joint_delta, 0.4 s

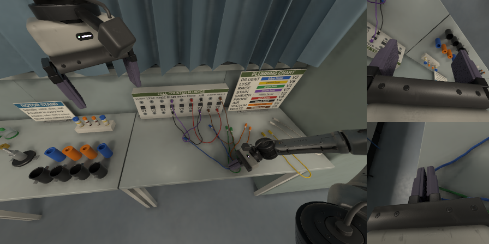R joints 59 106 -106 126 -17 34 -121, 249 -376 37, 33 81 -49, 93 -37 0, 3. L joints 137 -1 -106 64 139 -98 62, 471 -77 478, 0 0 -100, 0 100 0, 94. Torso joints 257. Base. Camera 220 -51 605, 51 -44 -74, -65 -76 0

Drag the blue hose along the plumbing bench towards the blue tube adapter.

R477555439541475592390497 B500500500
